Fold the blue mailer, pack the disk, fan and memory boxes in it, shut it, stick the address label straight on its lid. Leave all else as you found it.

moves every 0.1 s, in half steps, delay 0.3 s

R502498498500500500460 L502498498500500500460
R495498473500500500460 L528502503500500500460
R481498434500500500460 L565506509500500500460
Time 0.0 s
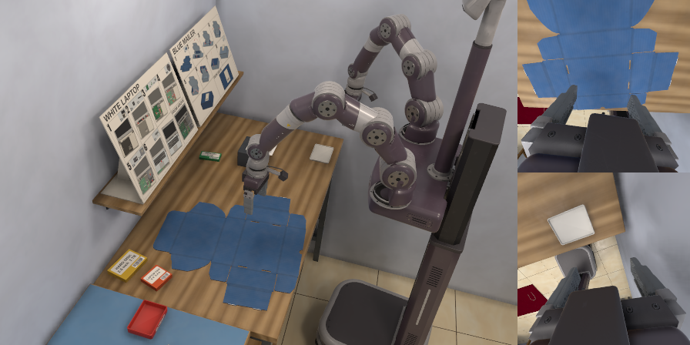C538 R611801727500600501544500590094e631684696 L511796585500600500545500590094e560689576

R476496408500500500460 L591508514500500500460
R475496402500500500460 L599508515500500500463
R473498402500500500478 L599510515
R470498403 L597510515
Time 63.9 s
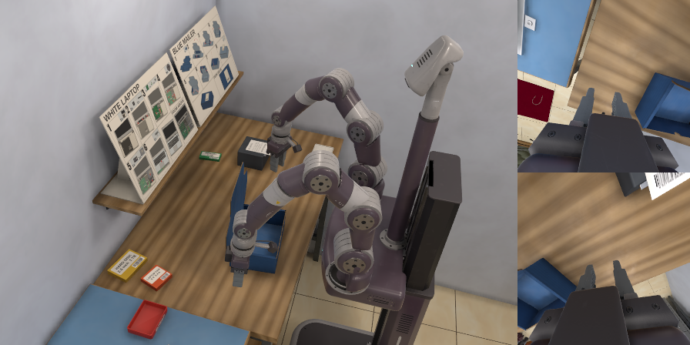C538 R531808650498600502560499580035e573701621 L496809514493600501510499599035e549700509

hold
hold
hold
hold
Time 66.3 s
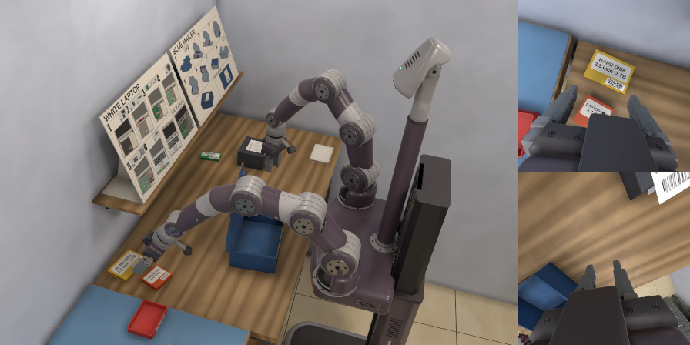C538 R528808649497600502562500579035e567701618 L420823545446583515526500596094e506731520

L476502508
L491498503
hold
hold
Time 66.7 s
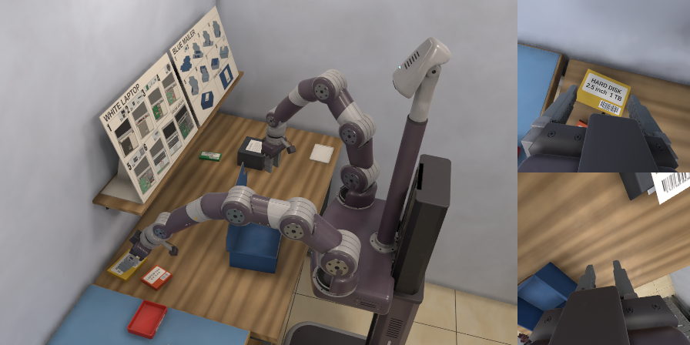C538 R527808650498600502562500579035e567701618 L409826550441579517528500596094e500743523

hold
L499508496500500500460
L499518492500498500460
L500520490500498500460
L499518492500498502476
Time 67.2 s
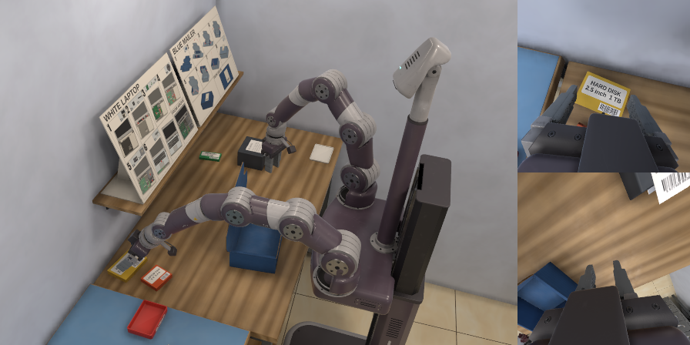C538 R528808649498600502562500578035e567701618 L408826550441579517528500596094e499744523

L501518494
L503516496500500500500
L500514498
L502514502
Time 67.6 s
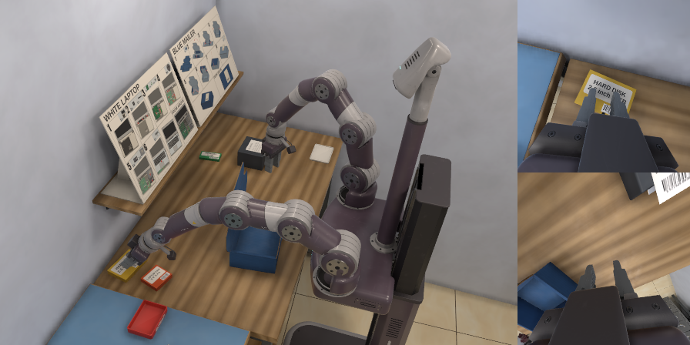C538 R528808649498600502562500579035e567701618 L407830548441579516526500596030e498747523

L511508518500504498500
L520508536499508496500
L525508543499508496500
L527508545499508494500
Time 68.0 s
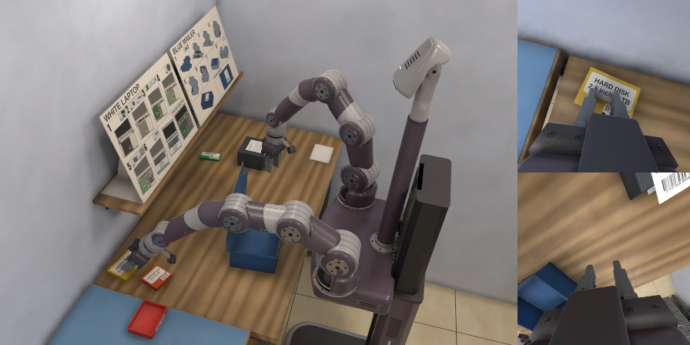C538 R528808649498600502562500579035e567701618 L407833548440579516526500596030e498749523

L527508545497508493500
L525508545497510493500
L527508545499510494500
L527508541499508494500
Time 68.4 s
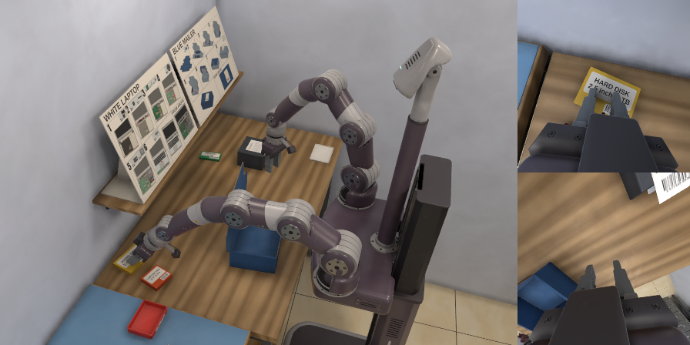C538 R528808649498600502562500579035e567701618 L411833556443580519532500595030e499749526

L532508536497508491500
L536508529496508487500
L542508517495506485500
L548508506493504483500
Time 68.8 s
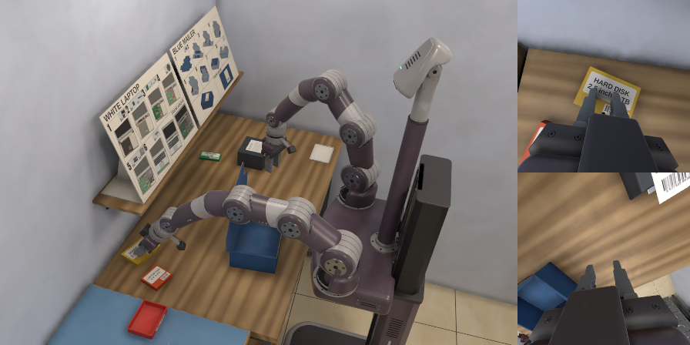C538 R528808649498600502562500579035e567701618 L416833566447582521537500593029e500748531

L554510495490504478500
L557510488490502474500
L560510482490502474500
L562510481488502476500
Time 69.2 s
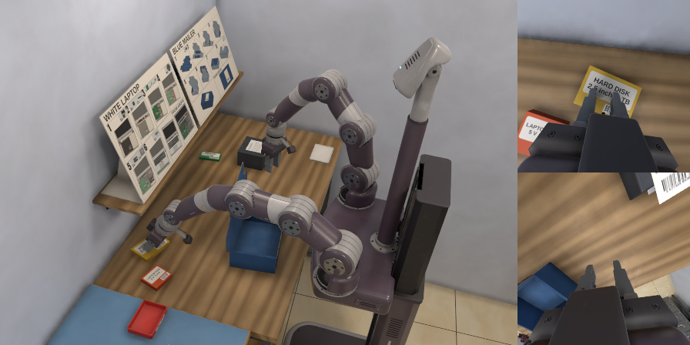C538 R528808650498600502562500578035e567701618 L424834570456588520541500591029e502746534

L560510480490502478500
L560508480491502480500
L560508480493502483500
L560508480493502483500
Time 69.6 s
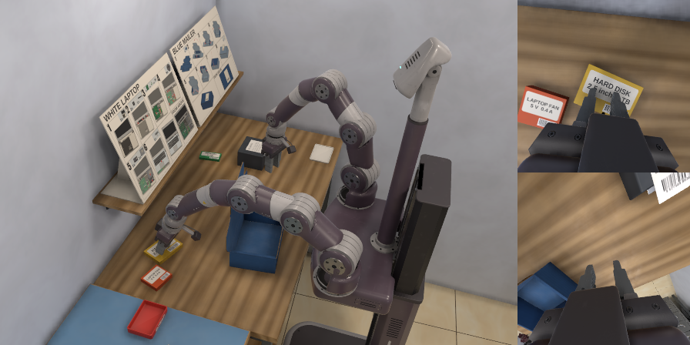C538 R528808650498600502562500578035e567701618 L435834567471595513543500590030e504741534

L560508480493500483500
L556508481493500484500
L537508488
L515506495
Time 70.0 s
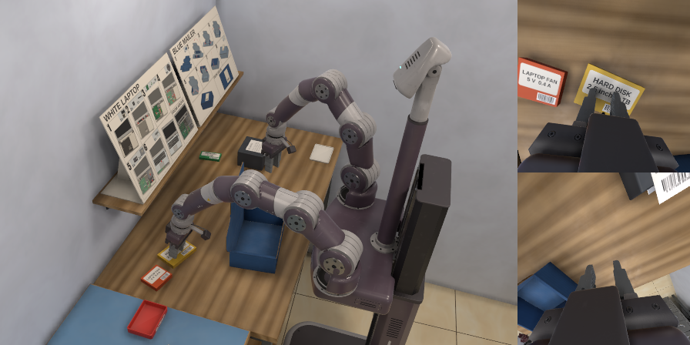C538 R528808650498600502562500578035e567701618 L447835564483598508544500590030e506737534

hold
hold
L507494495498500498540
L507484497499494496540
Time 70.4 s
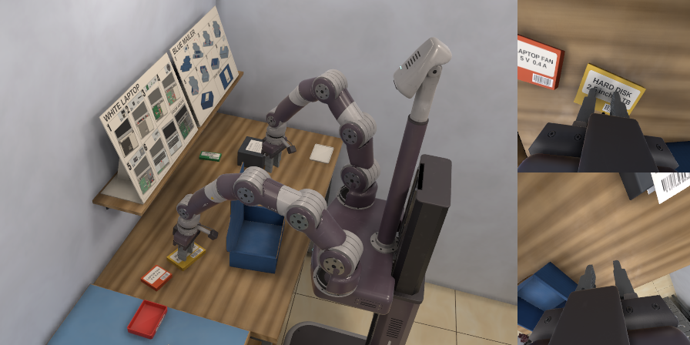C538 R528808650498600502562500579035e567701618 L453835562489599505544500590030e508734534

L502478500500480498540
L502484500500466498530
L502488500501446496500
L501488504503428494500
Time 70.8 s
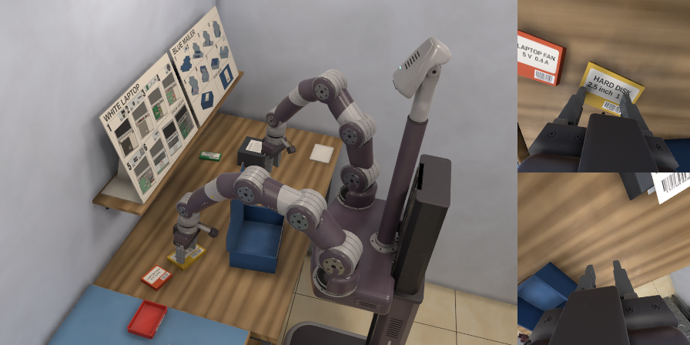C538 R528808650498600502562500579035e567701618 L454833561491599504541500591074e508733534

L503490505501418492500
L503492505501416492500
L501492504501420494500
L501494504501428494500
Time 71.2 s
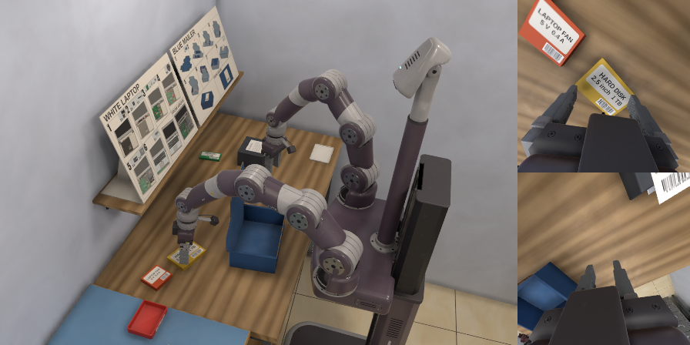C538 R528808650498600502562500578035e567701618 L454831562493600502496498600094e509733534

L504494503501434494500
L502494502503442496500
L502496500502460498500
L502498500500482498500
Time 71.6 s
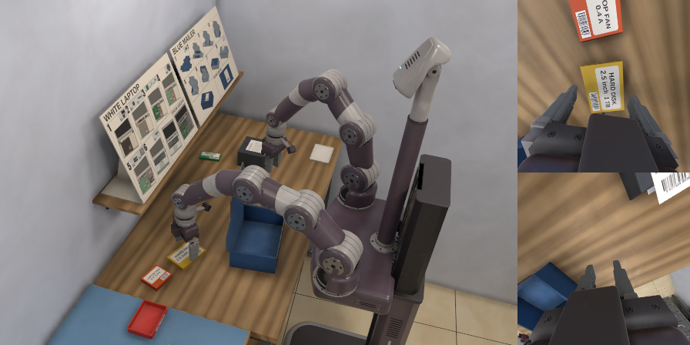C538 R528808650498600502562500579035e567701618 L454830563498600499441499581094e507734536

hold
L502498498500500500500
L502498498
hold
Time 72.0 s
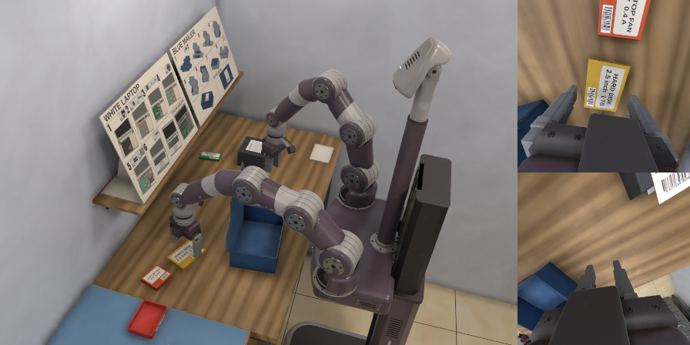C538 R528808650498600502562500578035e567701618 L455829564500600500423500564094e507735536

hold
hold
L500498498
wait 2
L502512500
L501526504
L499530504
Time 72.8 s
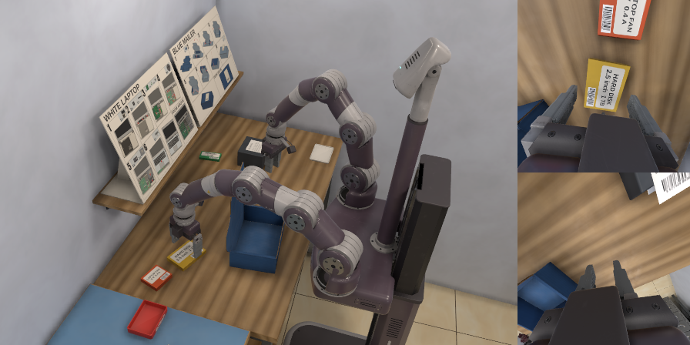C538 R528808650498600502562500578035e567701618 L455829564500600500423500564094e507735536

L500528500
L502520498
L502516498
L500510498
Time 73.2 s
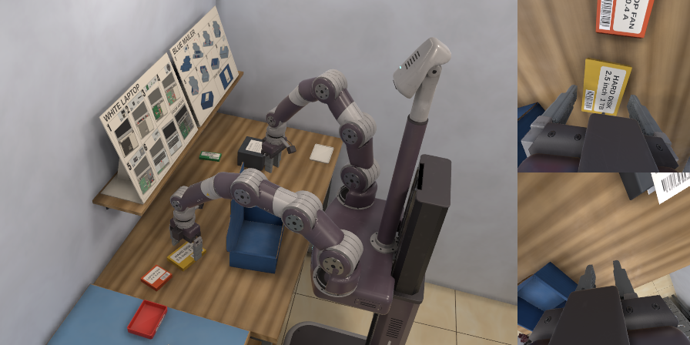C538 R528808650498600502562500578035e567701618 L454834565500600500423500564094e506739537

L500508498
L502504498
hold
hold
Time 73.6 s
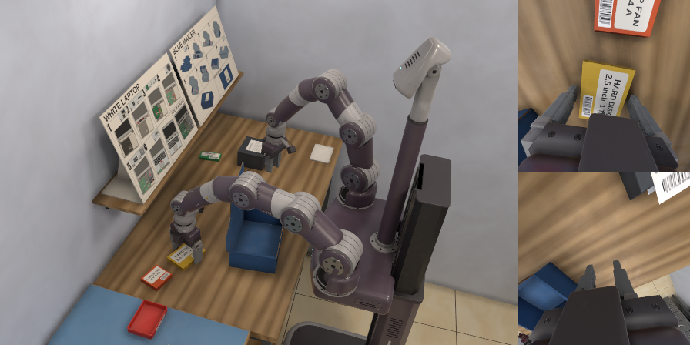C538 R528808650498600502562500579035e567701618 L454838565500600500423500564094e505741537

hold
L500498498500500500496
hold
L502498498500500500496
hold
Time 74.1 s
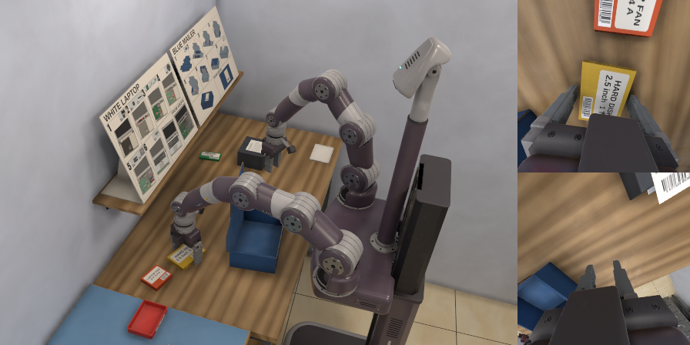C538 R528808650498600502562500578035e567701618 L455839565500600500423500564094e505742537

L502498498500500500496
hold
L500500498500500500496
hold
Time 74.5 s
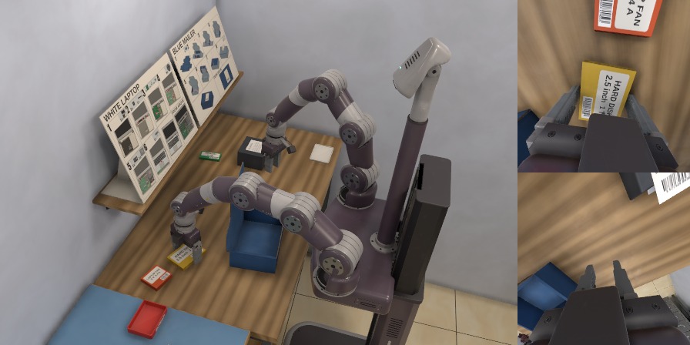C538 R528808650498600502562500579035e567701618 L455839564500600500423500564087e505742537

L500498498502500500496
hold
L502498498500500502496
hold
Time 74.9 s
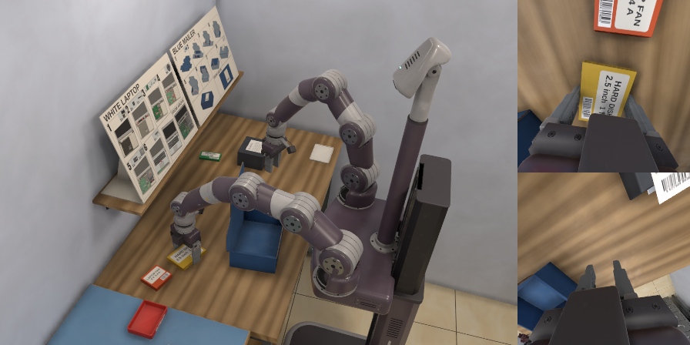C538 R528808650498600502562500578035e567701618 L454839564500600500423501564079e505742537

L502490500500500500496
L502478498
L506462491
L512446478500502500505
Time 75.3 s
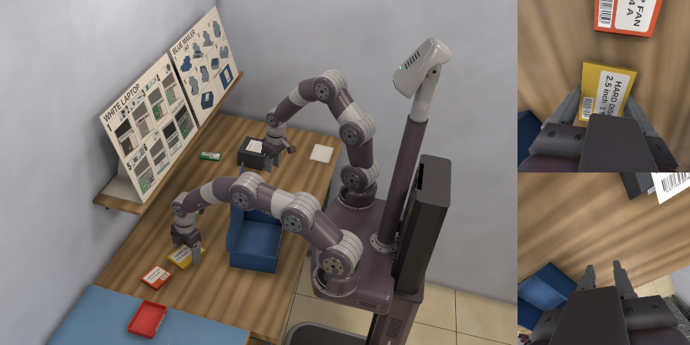C538 R528808650498600502562500578035e567701618 L455839564500600500423500564077e505741537

L514448454500508500500
L510462421500516500500
L506476397500520498500
L505482391498522498500
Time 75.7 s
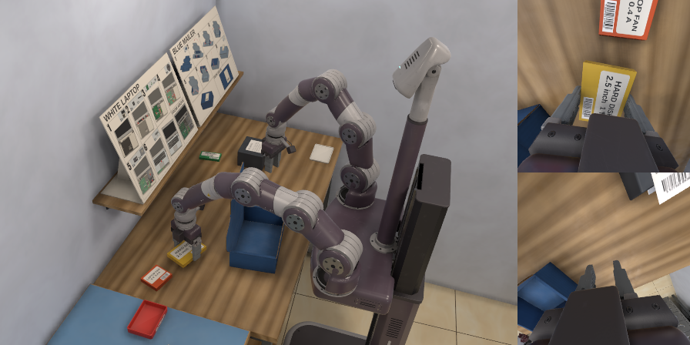C538 R528809650498600502562500579035e567701618 L456832562499600500424500565077e507735535

L508482388498524500500
L511480390498524500500
L524480401498524500500
L545480419500522500500
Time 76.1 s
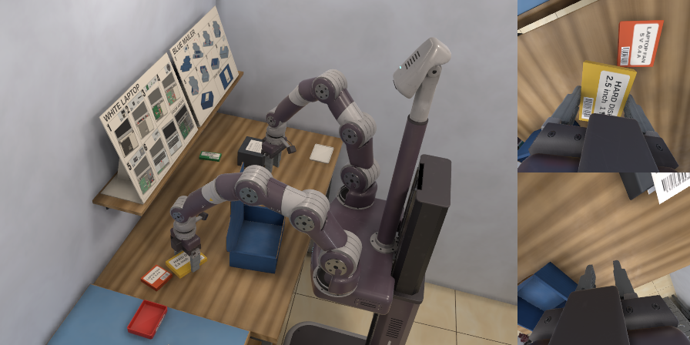C538 R528808649498600502562500579035e567701618 L457825543500600501434499575077e509725524

L572478439500522500500
L599478457498524500500
L615476468498526498500
L619476472498524498500
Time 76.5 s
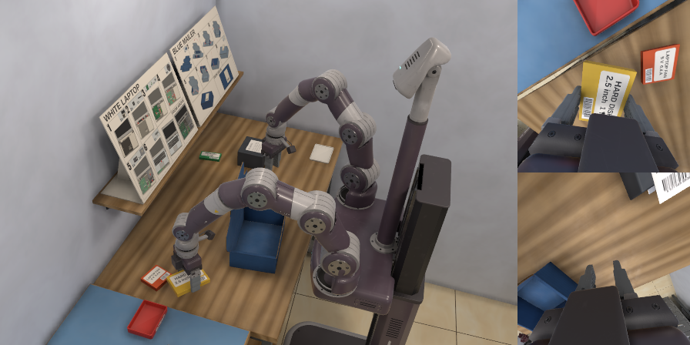C538 R528808649498600502562500578035e567701618 L462822521499600501448499585077e514717512

L620478476498524498500
L615480484498524498500
L604482500500526498500
L585484527500526498500
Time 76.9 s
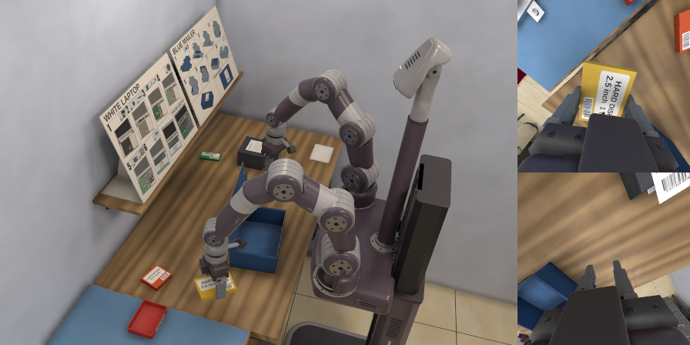C538 R528808649498600502562500578035e567701618 L485817513499600500465499594077e530705508

Re500502500 L559488559499524496500e531482522
L535494589500526498500e510492536
L519498609502526498500e498502544
L513498620502526498500
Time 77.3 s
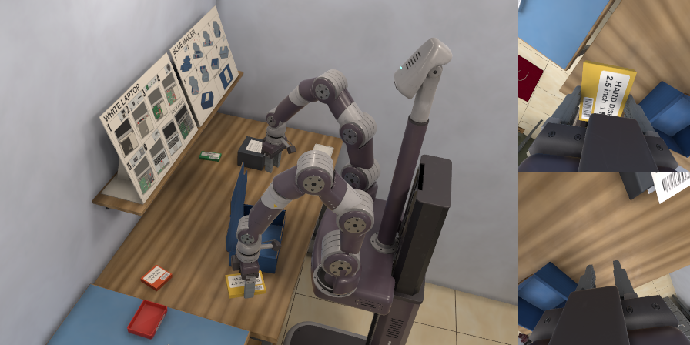C538 R528808649498600502562500578035e567701618 L506813514499600500483500599077e546698507

L511498622502524498500
L509498619504522499500
L508500615504518499500
L507502611502512500500
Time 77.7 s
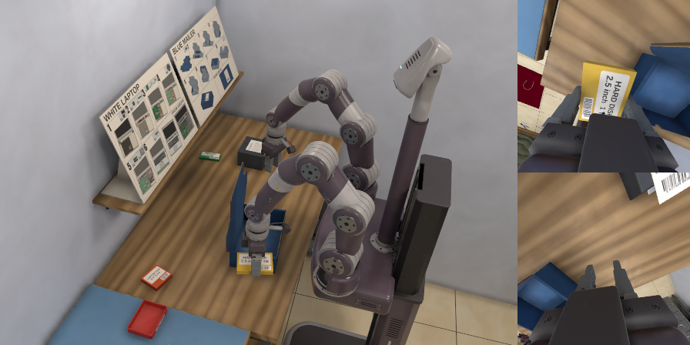C538 R527808649498600502562500578035e567701618 L512812536500600499502501600077e547698517

L504502604502508500500
L502502592
L502502569
L503500541
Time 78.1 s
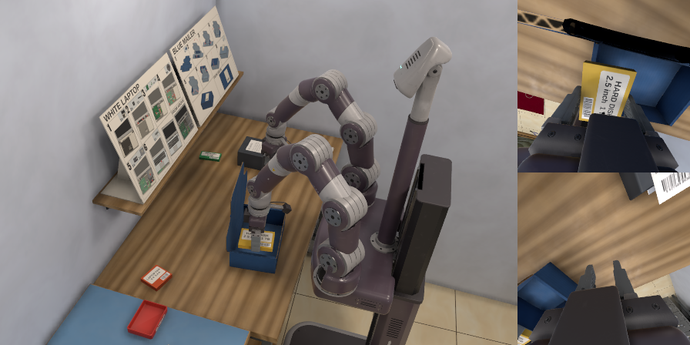C538 R528808650498600502562500578035e567701618 L514813562500600499515501599077e544702530

L501500518
hold
L502498500
hold
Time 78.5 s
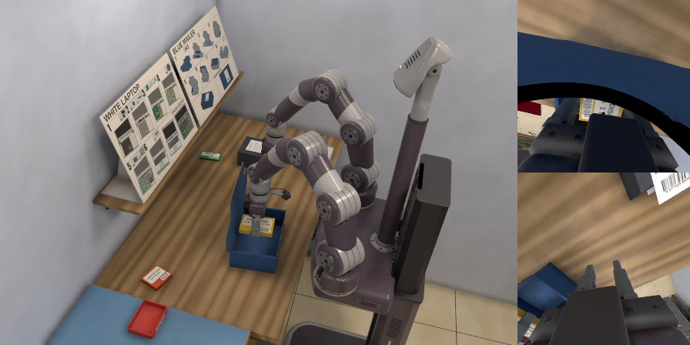C538 R528809650498600502562500579035e567701618 L514814577500600499517501599077e543706538

hold
L505518507500502500500
L510540514500504500500
L508550510
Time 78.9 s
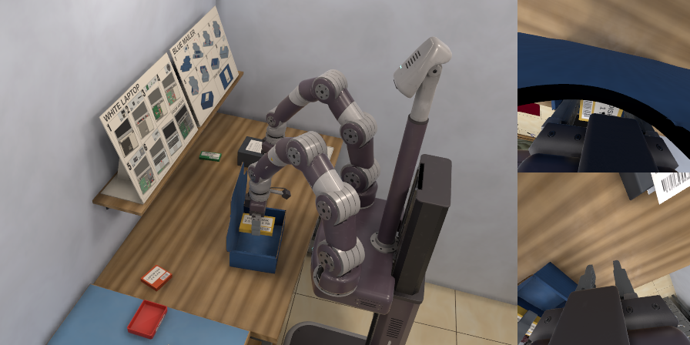C538 R528809650498600502562500579035e567701618 L514814578500600500517500599077e543706539

L504552503
L502554498
L501554496
L500546498
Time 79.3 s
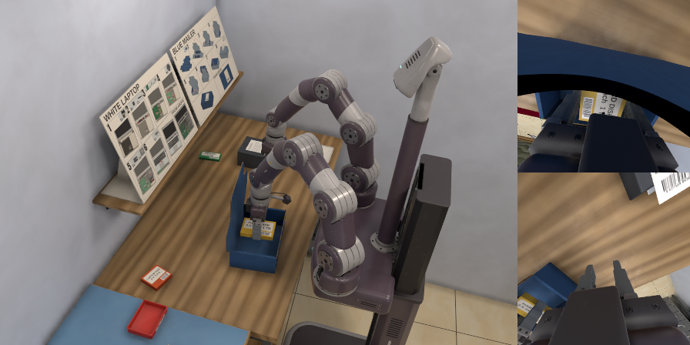C538 R528809650498600502562500579035e567701618 L516823580500600499519501598077e541711543

L502536498
L502526498
L501518496
L501508496
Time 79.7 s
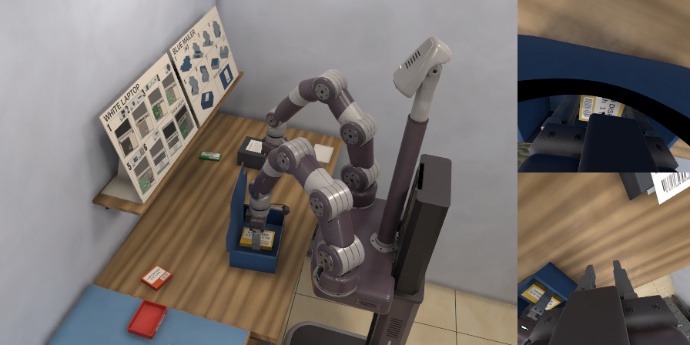C538 R528809650498600502562500579035e567701618 L516835580500600499519500598077e537718549

hold
hold
L502498498502500500517
hold
hold
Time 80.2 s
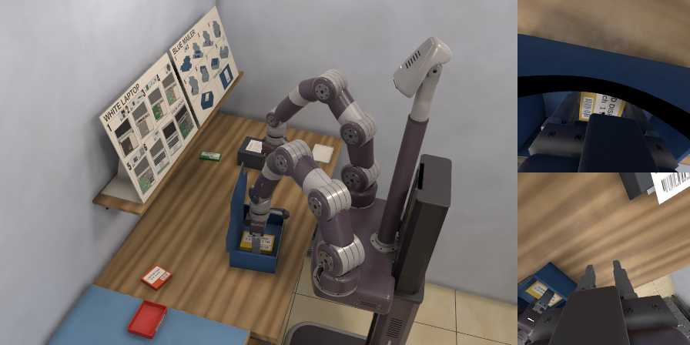C538 R528808650498600502562500578035e567701618 L516838580500600500519500598077e536721550

L500498498
L500486498
L500460498
L500432498
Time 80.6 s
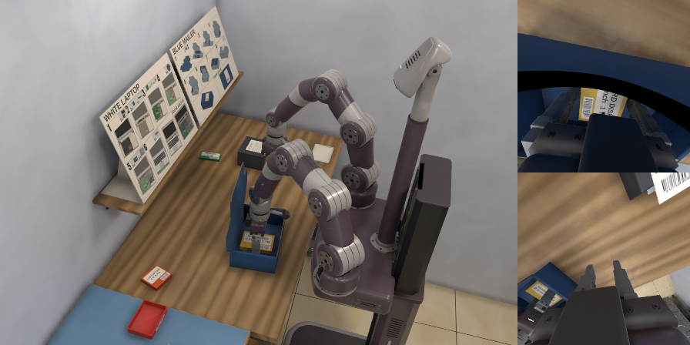C538 R528809650498600502562500579035e567701618 L516838580500600500519500598094e536721550

L502406498
L500404486498502500500
L501422462498504500500
L498448429500508500500
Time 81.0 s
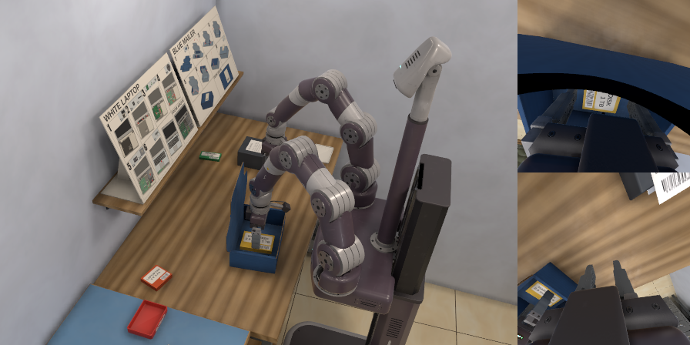C538 R528809650498600502562500579035e567701618 L516827580500600501519499598094e539715547

L498478398500510500500
L497494378498512500500
L496498371498514500500
L496500373498512500500
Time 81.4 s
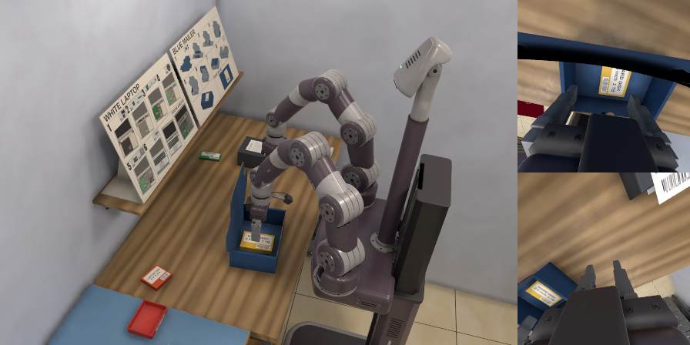C538 R528809650498600502562500579035e567701618 L515812569499600501523499597094e544704535

L498500372498512500500
L493500381498514500500
L480502393498514502500
L458504415497512504500
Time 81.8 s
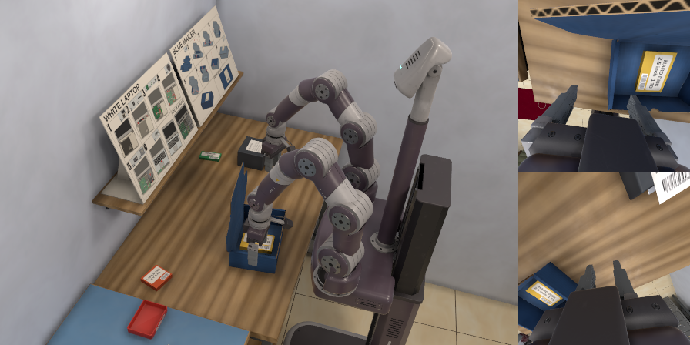C538 R528808650498600502562500579035e567701618 L514812542500600502532499595094e547699520

L433508442499512506500
L408510470499514506500
L388512492501514508500
L383514506502512511500
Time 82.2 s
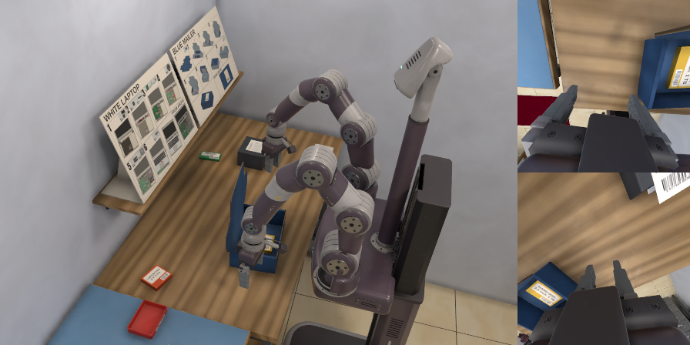C538 R528808649497600502562500578035e567701618 L506813522499600502542498591094e546698510

L386514510504510511500
L392514515504510511500
L397518520506508513500
L402522525507504516500
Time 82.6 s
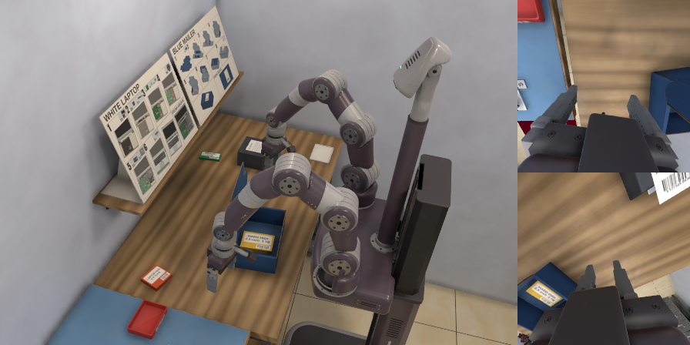C538 R527809649498600502562500579035e567701618 L482816521494600504550499586094e531704510

L410522529508504514500
L414522529508504514500
L416522530508502514500
L420520529508502514500
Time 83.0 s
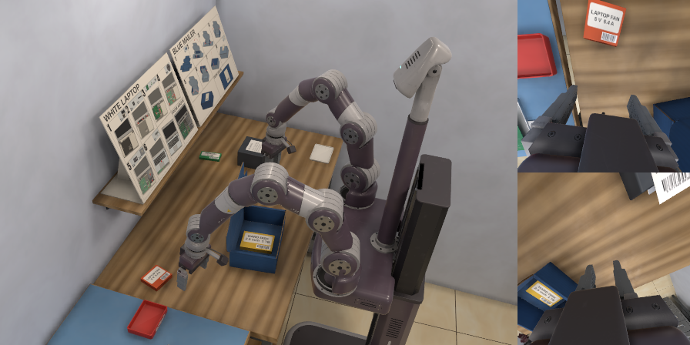C538 R528808649497600502562500579035e567701618 L460820526486599510555499584094e518713511

L426520528508502514500
L444514521506502511500
L465508512
L483504505503500505500
